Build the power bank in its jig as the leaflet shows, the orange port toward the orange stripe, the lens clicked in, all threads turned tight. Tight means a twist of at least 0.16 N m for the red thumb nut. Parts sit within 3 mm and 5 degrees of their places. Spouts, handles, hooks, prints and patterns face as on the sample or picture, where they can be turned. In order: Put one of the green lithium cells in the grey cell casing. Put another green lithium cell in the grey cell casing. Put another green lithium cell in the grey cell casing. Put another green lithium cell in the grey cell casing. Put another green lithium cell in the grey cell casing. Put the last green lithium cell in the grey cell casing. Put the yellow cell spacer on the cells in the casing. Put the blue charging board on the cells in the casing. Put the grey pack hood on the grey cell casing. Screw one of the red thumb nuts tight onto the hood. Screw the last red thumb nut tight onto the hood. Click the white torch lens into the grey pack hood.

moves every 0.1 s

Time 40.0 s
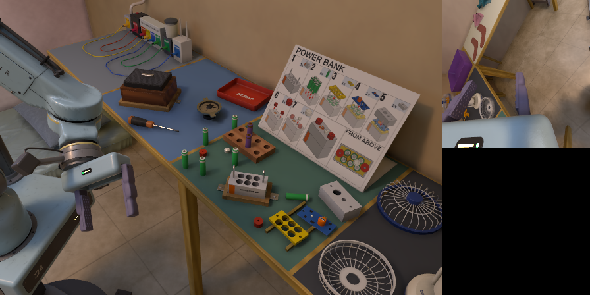C539 R456611335524552418410543500072e379534383

hold
B500505500
B500518500
B500533500
B500544500
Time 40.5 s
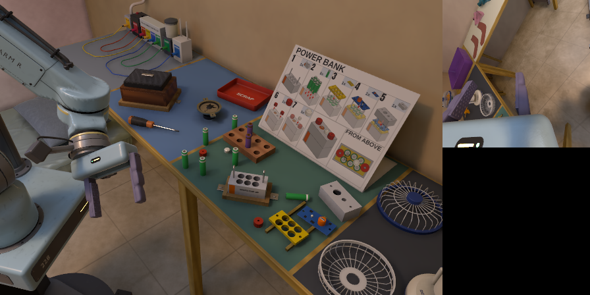C539 R458611344525552418410543500072e380534390

B500546500
B500539500
B500521500
hold
hold
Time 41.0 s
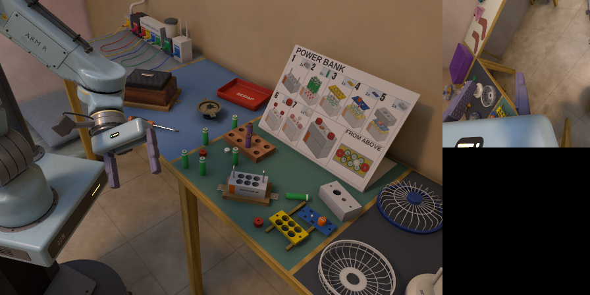C539 R461611357524552418410543500072e384534405

hold
hold
hold
hold
R501495504501499501500
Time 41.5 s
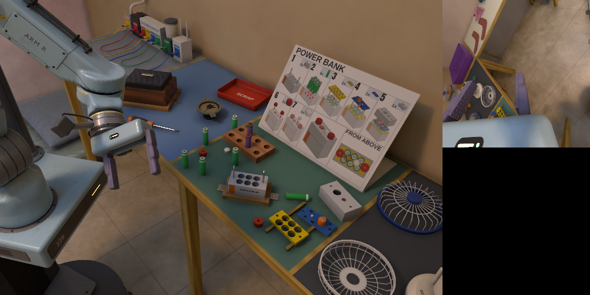C539 R461611357524552418410543500072e384534405

R504490509501497503460
R509490522503492508460
R514495535505486513460
R517497545506482516465
R519499551507479517500
